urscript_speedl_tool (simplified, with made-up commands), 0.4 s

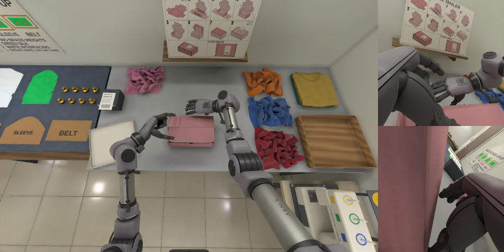R 45 789 388, -27 93 25, -96 -28 0, 96, tips 15 -12 123, 26 104 125, 5 107 126, -16 106 122, -40 102 103. L -76 619 240, 85 51 13, -1 27 -96, 58, tips 15 4 124, 25 -95 126, 5 -44 74, -11 -40 67, -27 -37 60. Base. Head 0 69. Camera 1654, 0 93 36, 100 0 0

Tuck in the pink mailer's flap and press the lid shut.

right: speedl(in_tool([0.023, -0.003, 0.007, 0.00, 0.00, 0.00]), a=5)
right: rq_move(0)
right: set_thumb([0.000, 0.000, 0.000])
right: set_index([0.000, 0.000, 0.000])
right: set_middle([0.000, 0.000, 0.000])
right: set_ring([0.000, 0.000, 0.000])
right: set_little([0.000, 0.000, 0.000])
left: speedl(in_tool([0.002, -0.002, 0.075, 0.01, 0.00, 0.02]), a=5)
left: rq_move(116)
left: set_thumb([-0.001, -0.005, 0.000])
left: set_index([-0.001, 0.004, 0.000])
left: set_middle([0.000, 0.000, 0.000])
left: set_ring([0.000, -0.002, -0.002])
left: set_little([0.001, 0.001, -0.003])
set_base([0.000, 0.000, 0.000])
set_head([0.00, 0.00])
